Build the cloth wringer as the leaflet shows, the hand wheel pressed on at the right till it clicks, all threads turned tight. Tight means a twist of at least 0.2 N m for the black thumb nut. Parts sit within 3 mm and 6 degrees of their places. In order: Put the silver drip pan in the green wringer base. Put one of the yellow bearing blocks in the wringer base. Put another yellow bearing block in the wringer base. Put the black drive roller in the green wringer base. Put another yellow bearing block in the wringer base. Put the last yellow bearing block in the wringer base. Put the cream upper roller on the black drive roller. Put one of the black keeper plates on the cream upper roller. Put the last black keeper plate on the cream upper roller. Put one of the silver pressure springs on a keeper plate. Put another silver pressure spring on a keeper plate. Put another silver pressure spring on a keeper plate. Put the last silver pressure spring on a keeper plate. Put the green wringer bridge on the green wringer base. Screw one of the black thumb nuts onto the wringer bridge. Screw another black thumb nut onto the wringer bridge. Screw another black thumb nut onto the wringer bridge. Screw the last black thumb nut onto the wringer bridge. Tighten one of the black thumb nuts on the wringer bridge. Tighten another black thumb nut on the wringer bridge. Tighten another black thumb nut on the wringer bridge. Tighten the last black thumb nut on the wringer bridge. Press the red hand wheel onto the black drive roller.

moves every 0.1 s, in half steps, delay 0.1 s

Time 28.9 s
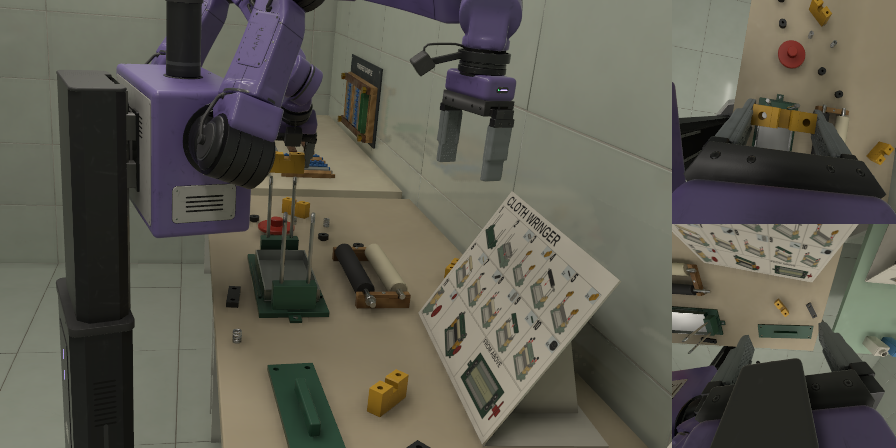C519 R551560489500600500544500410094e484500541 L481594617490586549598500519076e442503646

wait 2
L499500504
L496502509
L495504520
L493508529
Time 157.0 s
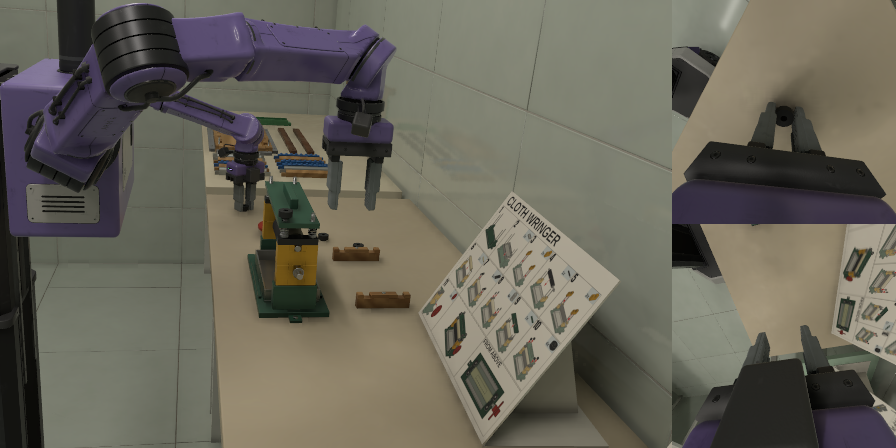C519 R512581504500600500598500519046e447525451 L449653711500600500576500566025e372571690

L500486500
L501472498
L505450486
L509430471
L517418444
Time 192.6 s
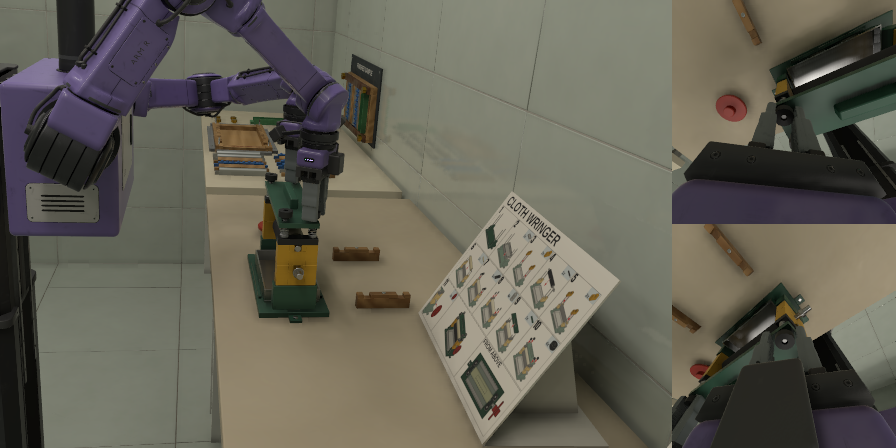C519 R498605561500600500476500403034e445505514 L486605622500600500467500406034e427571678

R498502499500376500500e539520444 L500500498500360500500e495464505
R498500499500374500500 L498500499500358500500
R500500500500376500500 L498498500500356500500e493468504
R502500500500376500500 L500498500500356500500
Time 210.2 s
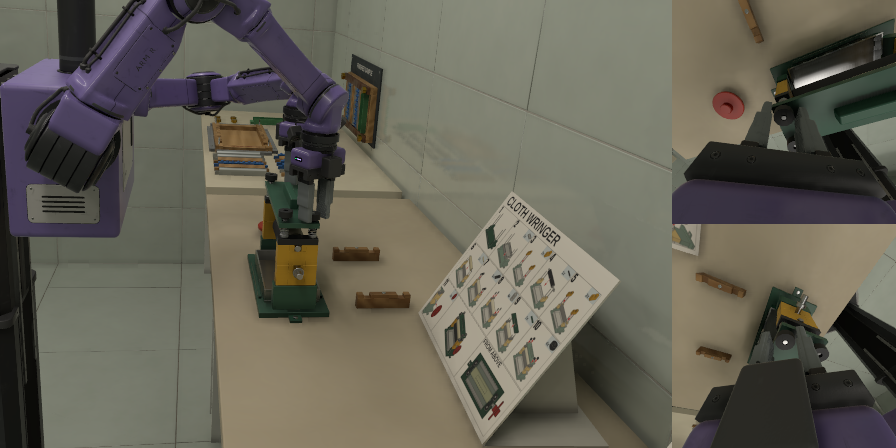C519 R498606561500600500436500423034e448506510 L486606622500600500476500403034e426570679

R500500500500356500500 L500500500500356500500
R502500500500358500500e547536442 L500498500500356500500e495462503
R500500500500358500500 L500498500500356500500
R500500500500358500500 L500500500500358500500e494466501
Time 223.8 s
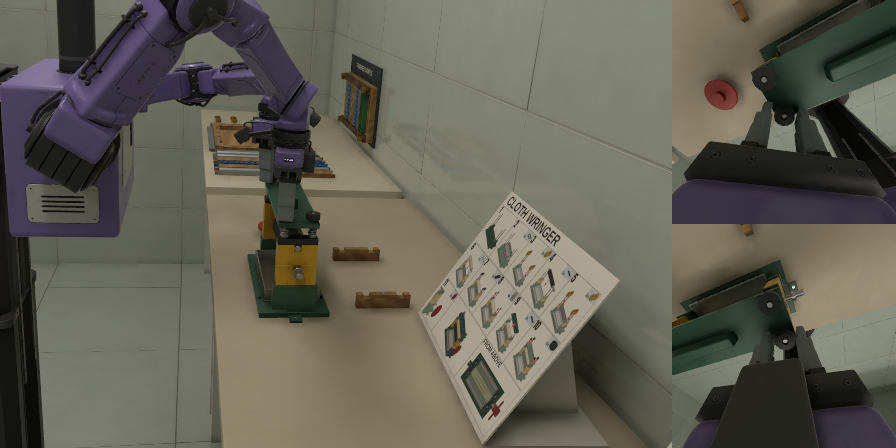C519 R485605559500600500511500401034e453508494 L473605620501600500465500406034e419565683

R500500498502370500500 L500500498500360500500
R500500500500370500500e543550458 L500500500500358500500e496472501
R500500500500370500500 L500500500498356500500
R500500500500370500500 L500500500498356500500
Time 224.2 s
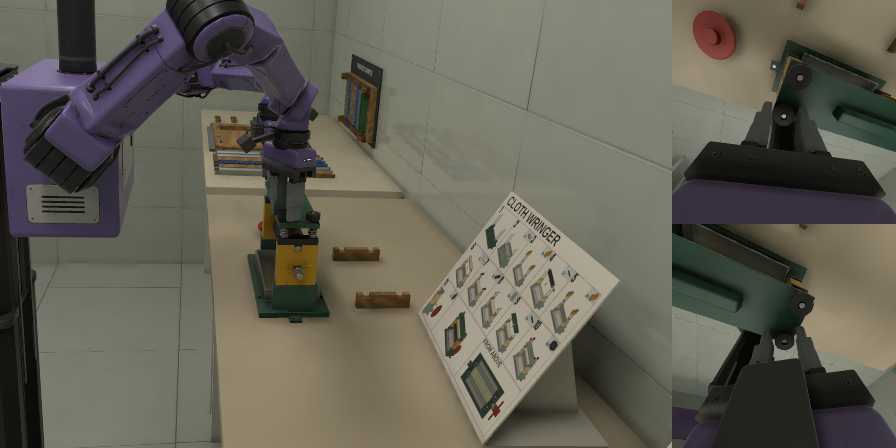C519 R485605559500600500575500434034e460515487 L473605620501600500544500410034e418560683

R500500500500370500500e536554470 L500500500500356500500e496472499
R500500500500370500500 L500500500500356500500
R500500500500370500500 L500498500500356500500
R500500500500370500500e529552478 L500498500500356500500e495472497
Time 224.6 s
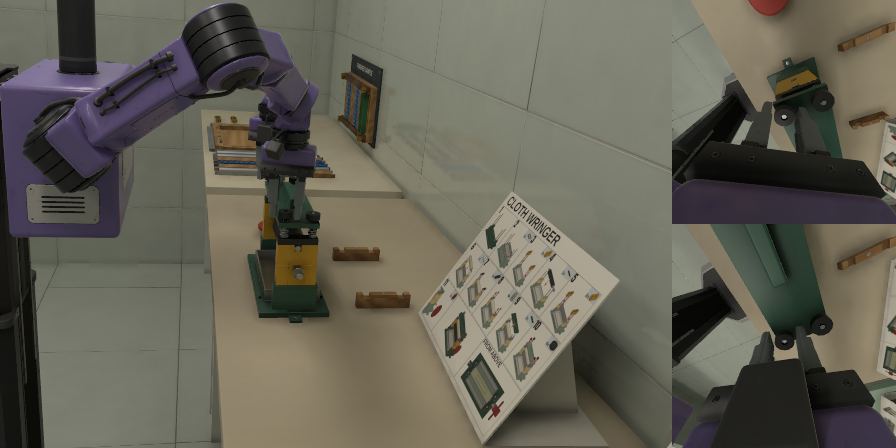C519 R485605559500600500600500504034e466524481 L473605620501600500596499473034e418556683

R500500500500368500500 L500498500500358500500
R500500500500368500500 L500500500498358500500
R500500500500370500500e523552486 L500500500498358500500e495472495
R500500500500370500500 L500500500498356500500
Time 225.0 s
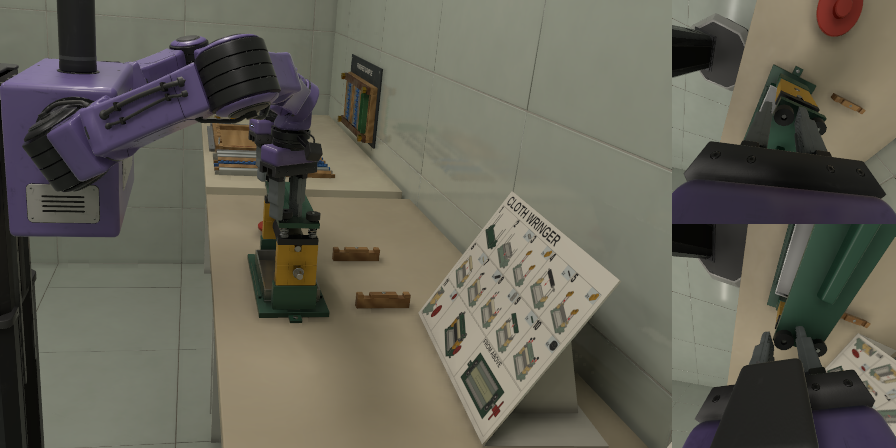C519 R485605559500600500569500572034e471533478 L473605620501600500585499553034e417550682

R500500500500370500500 L500500500500356500500e497476495
R500502500500370500500 L500500500500356500500
R500502500500370500500e516552492 L500500498500356500500
R500500498500370500500 L500498500500358500500
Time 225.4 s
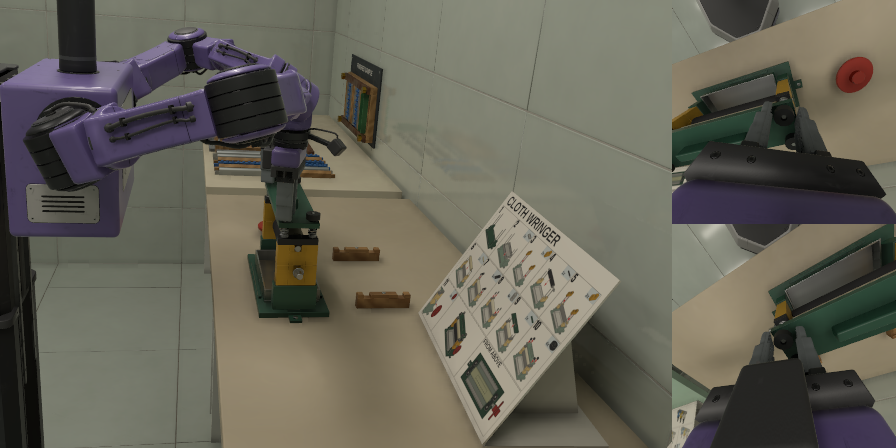C519 R485605559500600500500500600034e474541476 L473605620501600500518500598034e416546682

R500500498500370502500 L500498500500358500500e494468491
R500500500500370500500 L500498500498356500500
R500500500500392500500 L500500500498382500500
R500500500500432500500e506528499 L500500500500426500500
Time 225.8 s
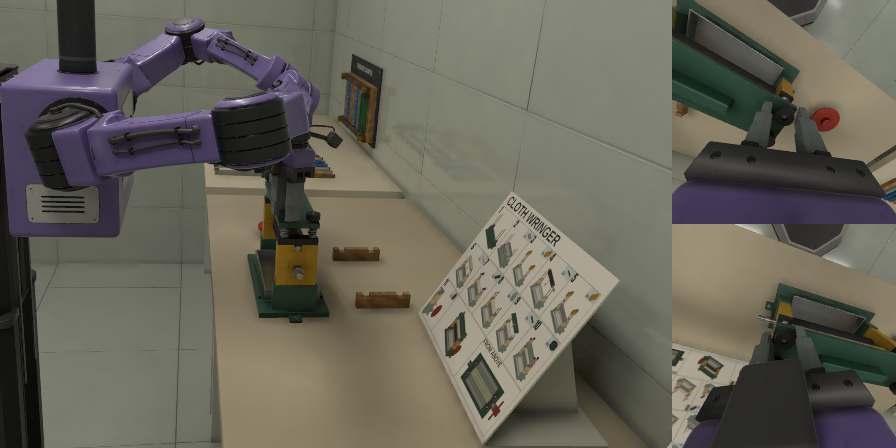C519 R485605559500600500432500573034e476549476 L473605620500600500440500580034e415540680

R500500500500494500482 L498500500500492500482
R500500500500560500500 L500500498500558500500e504520507
R500500500500608500500 L500500498500608500500
R500500500500632500500e488454501 L500500498500632500500e507538513
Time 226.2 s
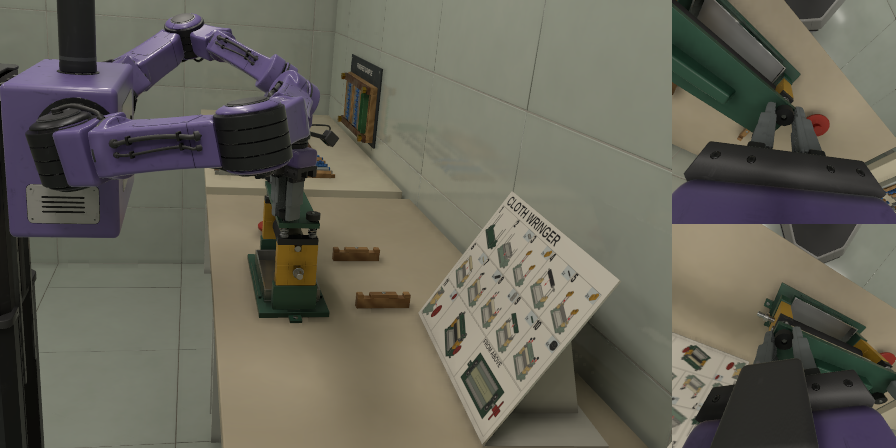C519 R485605559500600499432500574025e477551475 L473605620500600500438500579025e415538679

R500500500500642500500 L500500500500642500500
R500500500500644500500e485450506 L500500500500644500500
R500500502500644500500 L500500500500644500500
R500500502500642500500e482450511 L500500500500644500500e506534509
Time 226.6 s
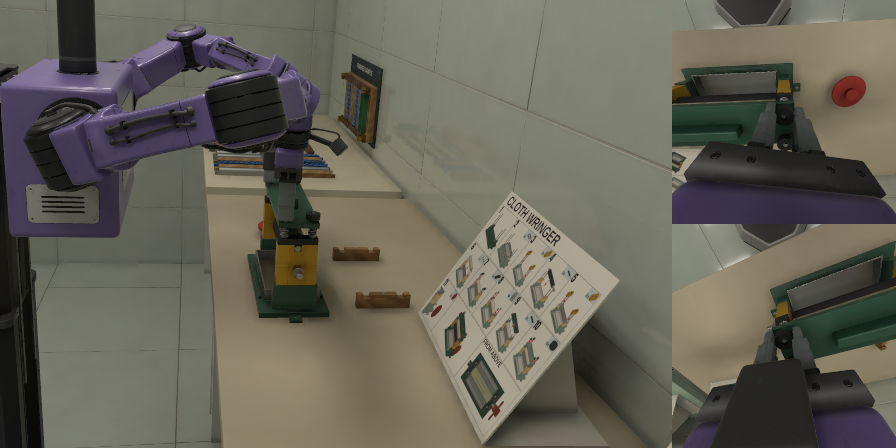C519 R485605559499600500507500600025e475543476 L473605620500600500514500599025e415544681

R500500502500642498500 L500500500500644500500
R500500502500642498500e479448514 L500500500500644500500e508534506
R500500502500644500500 L500500500500642500500
R500500502500644500500e474446519 L500500500500642500500e505532505
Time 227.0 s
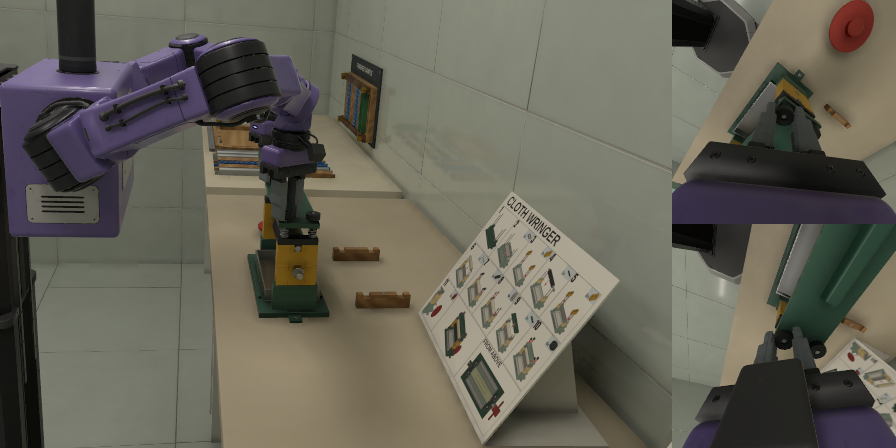C519 R485605559500600500578500563025e471534478 L473605620500600500583500556025e416549682

R500500502500644500500 L500500500500642500500
R500500502500642500500e470446526 L500500500500644500500
R500500502498642500500 L500500500500644500500
R500500502498642500500e463446534 L500500500500644500500e505532503
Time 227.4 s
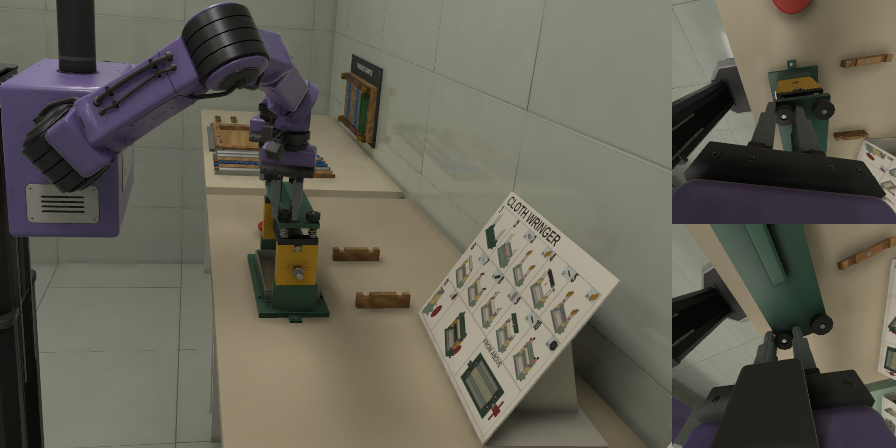C519 R485606559500600500599500484025e466524481 L473605620500600500597500476025e417554683

R500500502500644500500 L500500500500642500500
R500500502500644500500e457448540 L500500500500642500500
R500500502500642500500 L500500500500642500500
R500500502500642500500e452452547 L500500500500644500500e506532500
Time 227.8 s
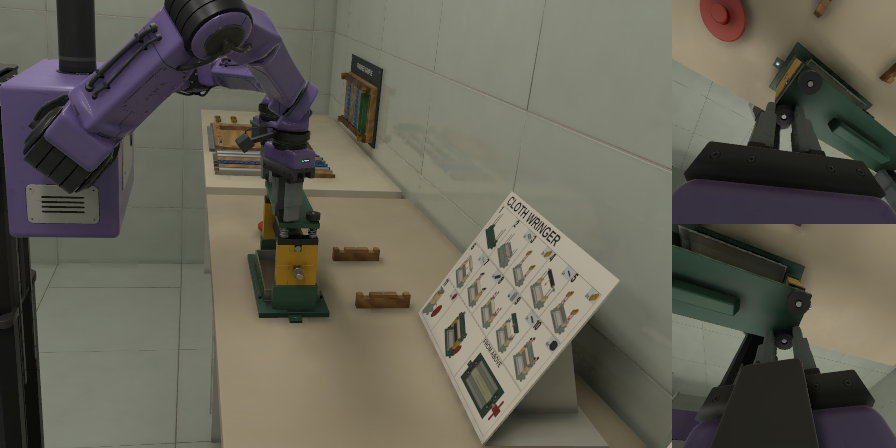C519 R485606559499600500555500416025e460515487 L473605620500600500548500412025e418559683

R500500502500642500500 L500500500500644500500
R500500502498644500500e448458557 L500500500500644500500
R500500502498644500500 L500500500500642500500
R500500502498642499500 L500500500500642500500e505534497
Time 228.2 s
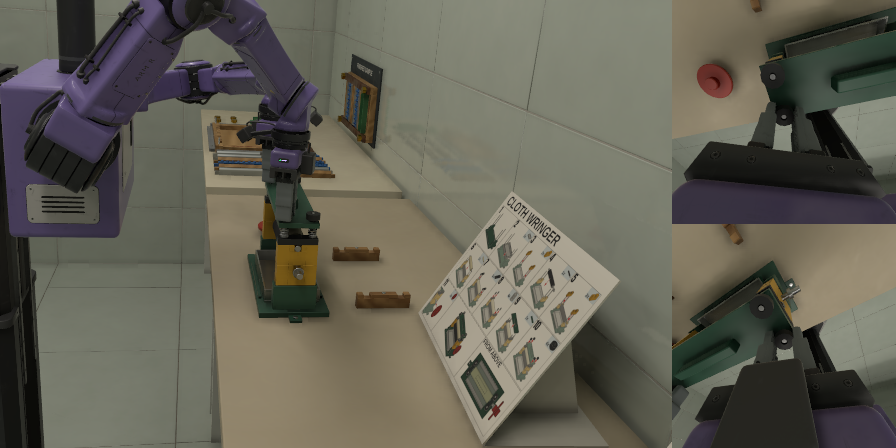C519 R485606559499600500476500403025e451507495 L473605620500600500467500405025e419564683

R500500502498618499500 L500500500500618498500
R500500502498574499500 L500500500500574498500
L500500500500534500500
hold
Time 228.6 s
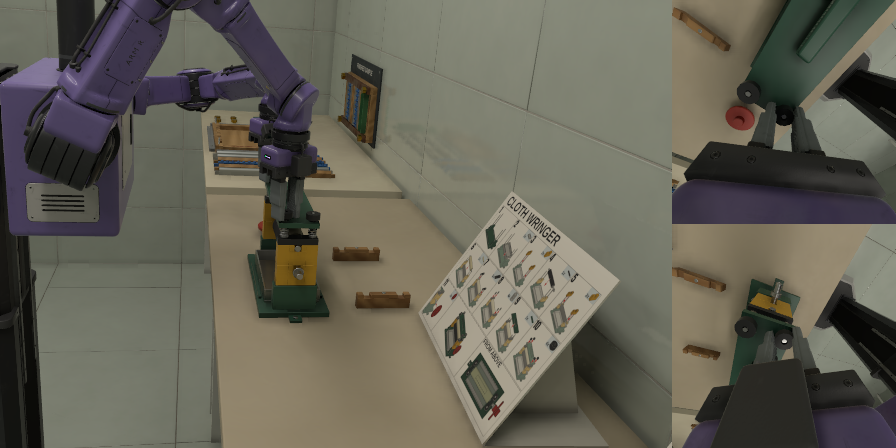C519 R485606559500600500425500433025e444502505 L473605620500600500420500440025e420569683

hold
hold
R500500500500454500510e520512474 L500500500500454500510
R500500500500410500509 L500500500500408500509
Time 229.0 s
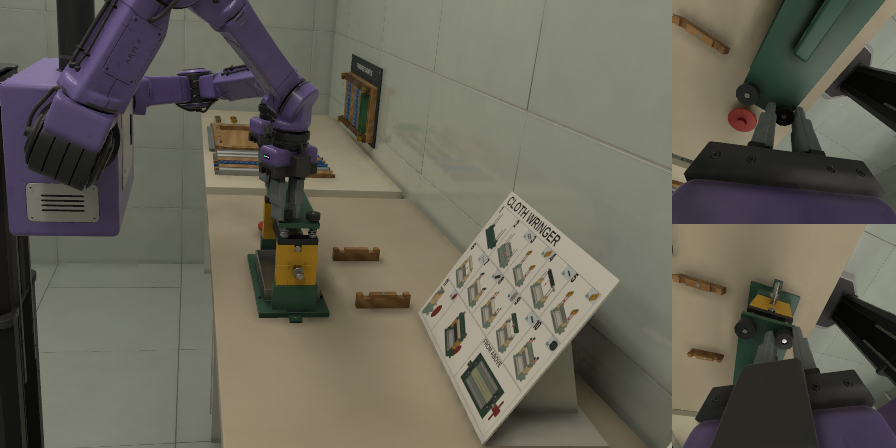C519 R485606559500600500423500436025e443502505 L473605620500600500418500443025e420569683

R500500500500376500500 L500500500500372500500e495474503
R500500498500368500500 L500498498500360500500
R500500500500366500500e555540442 L500498498500358500500
R500500500500364500500 L500500500500356500500
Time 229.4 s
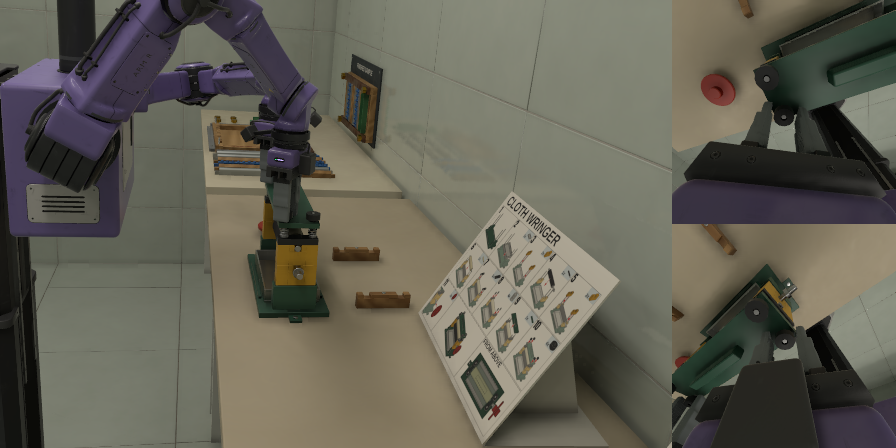C519 R485606559500600500480500402034e449505498 L473605620500600500475500403034e419565683

R500500500500364500500 L500500502500356500500e494472501
R502500500500364500500 L500500500500356500500
R500500500500366500500e547552457 L500500500500358500500
R500500500500366500500 L500498500500358500500
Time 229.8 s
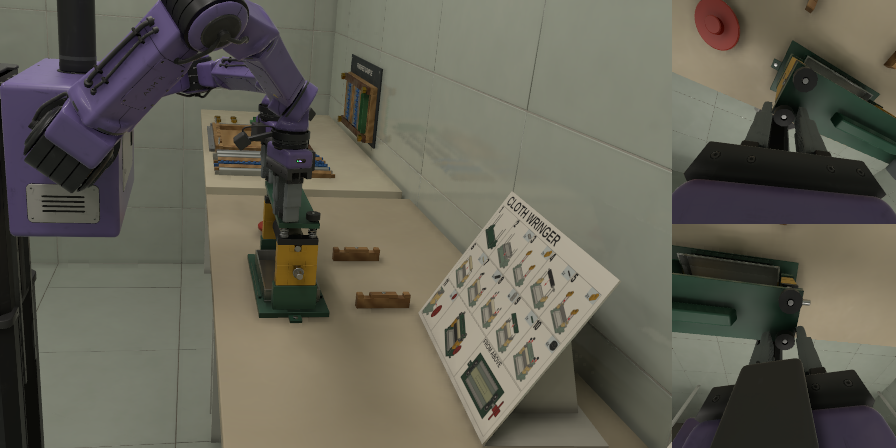C519 R485606559500600500556500417034e458513489 L473605620500600500555500416034e418560683

R500500500500366500500e542558462 L500498500500358500500e496474499
R500500500500366500500 L500498500500358500500
R500500500500364500500 L500500500500358500500
R500500500500364500500e531554476 L500500500500356500500e495474497
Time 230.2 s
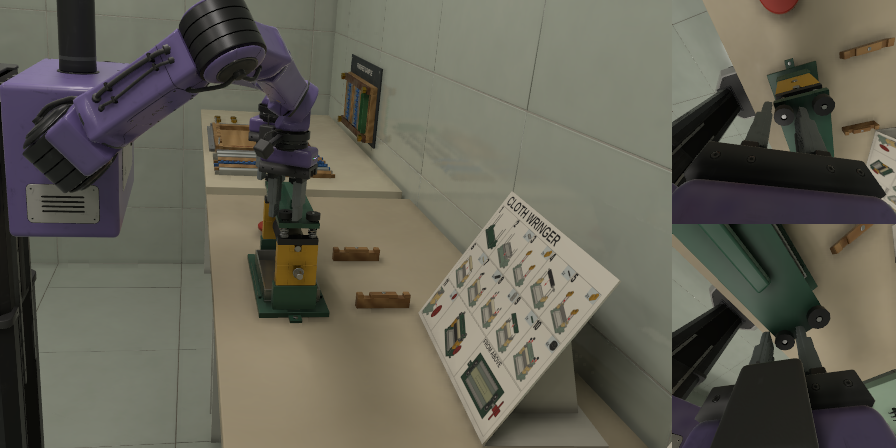C519 R485606559500600500598500480034e465522483 L473605620500600500599500484034e418555683

R500500500500364500500 L500500500500356500500
R500500500500366500500e528556480 L500500498498356500500
R502500500500366500500 L500500500498358500500
R500500500500366500500 L500500500500358500500e495472495
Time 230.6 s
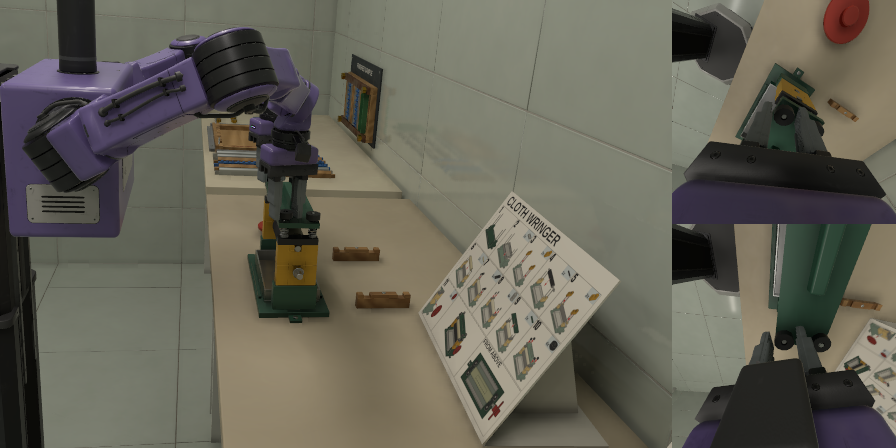C519 R485606559500600500583500556034e470531479 L473605620500600500578500562034e417550682

R500500500500364500500 L498500500500358500500
R500500500500364500500e520554489 L498498500500356500500e494472493
R500500500500364500500 L500498500500356500500
R500500500502364500500 L500498500498356500500e494468491
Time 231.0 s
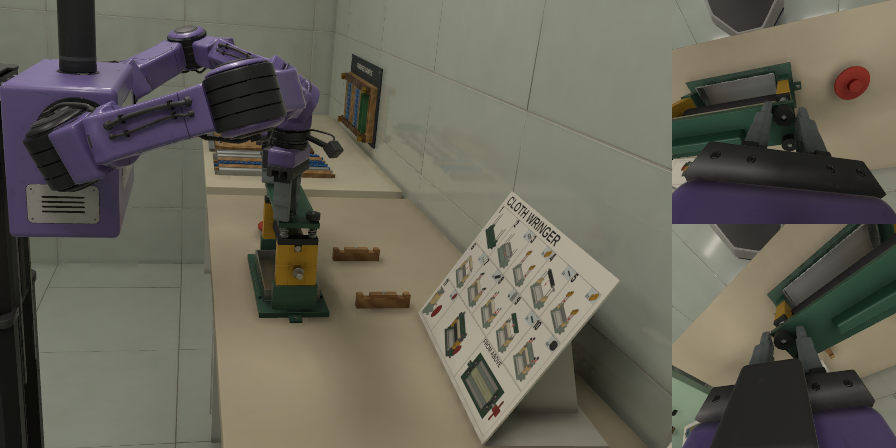C519 R485605559500600499518501598034e474539477 L473605620501600500507500600034e416545681

R500500500502366500500 L500500500498358500500
R500500498500372502500e513550495 L500500500500366500500e494470491
R500500500500408500500 L500500500500404500500
R500502500500458500481 L500500500500454500482
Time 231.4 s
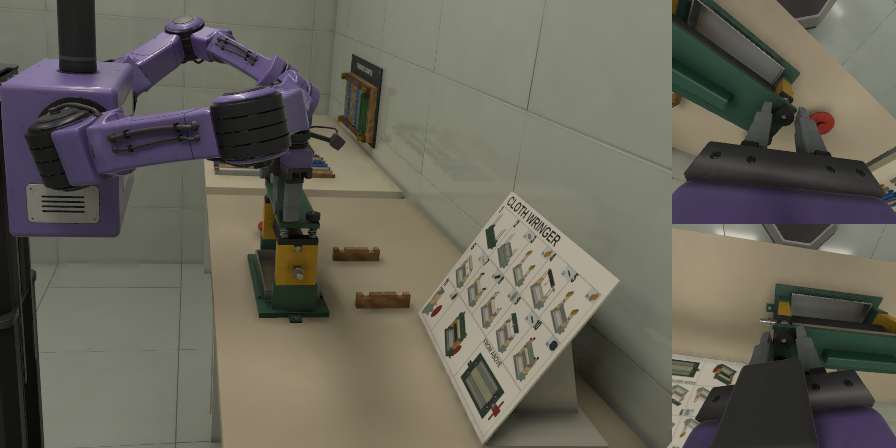C519 R485605559500600500445500584034e476547475 L473605620500600500433500574034e415539680

R500502500500528500500 L500500500500526500500
R498500500500586500500e492468502 L500500500500586500500e504522507
R498500500500624500500 L500500500500624500500
R498500500500638500500e487452505 L500500500500638500500e505536511
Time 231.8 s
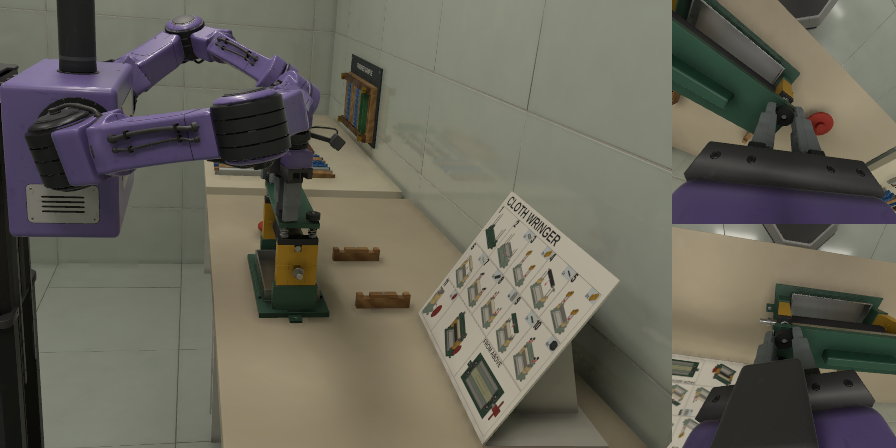C519 R485606559500600500460500592025e476548475 L473605620500600500446500584024e415539679

R498500500500642500500 L500500500500642500500
R498500500500644500500e484450510 L500500500500642500500e506536509
R499500502500644500500 L500500500500644500500
R499500502500644500500 L500500500500644500500
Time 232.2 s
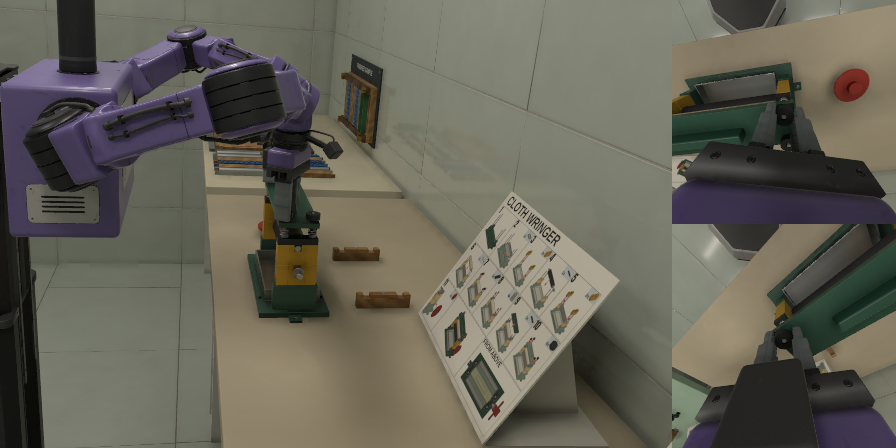C519 R485606559500600500540500592025e474539476 L473605620500600500524500597024e416545681

R499500502500644500500e478446518 L500500500500644500500e506532507
R499500502500644500500 L500500500500642500500
R499500502500644500500 L500500500500642500500
R499500502500642500500e470446526 L500500500500642500500e505530505
